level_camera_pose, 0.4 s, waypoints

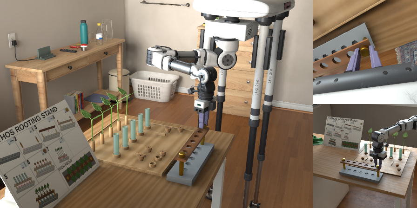R 218 653 1493, 0 100 -1, 57 1 82, 24. Base. Camera 775, 1 35 94, 100 -2 0
R555663623500600499557501582024 B500500500

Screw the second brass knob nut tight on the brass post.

R555663623500600500600500497000
